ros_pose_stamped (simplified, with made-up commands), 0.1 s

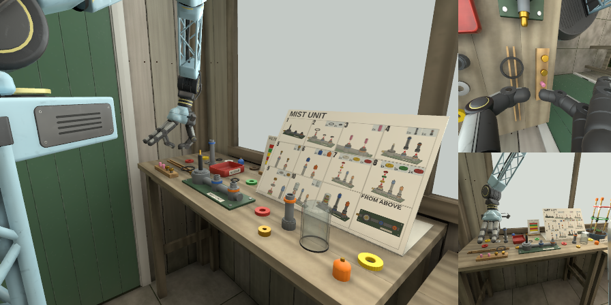R 685 42 102, -21 17 -96, -74 62 27, 14, tips 0 -20 157, 30 119 162, 0 17 160, -30 119 162. Camera -216 -460 312, 93 28 -23, 28 -96 -1
pose: {position: {x: 0.6854, y: 0.0419, z: 0.1019}, orientation: {x: 0.420, y: -0.897, z: -0.125, w: 0.059}}
gripper: {position: 0.0141}
thumb: {thumb_x: 0.0000, thumb_y: -0.0200, thumb_z: 0.1575}
index: {index_x: 0.0303, index_y: 0.1195, index_z: 0.1616}
middle: {middle_x: 0.0000, middle_y: 0.0174, middle_z: 0.1600}
ring: {ring_x: -0.0303, ring_y: 0.1195, ring_z: 0.1616}

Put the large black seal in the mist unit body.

pose: {position: {x: 0.6906, y: 0.0332, z: 0.0768}, orientation: {x: 0.432, y: -0.891, z: -0.124, w: 0.061}}
thumb: {thumb_x: 0.0000, thumb_y: -0.0198, thumb_z: 0.1575}
index: {index_x: 0.0303, index_y: 0.1225, index_z: 0.1586}
middle: {middle_x: 0.0000, middle_y: 0.0173, middle_z: 0.1597}
ring: {ring_x: -0.0303, ring_y: 0.1225, ring_z: 0.1586}
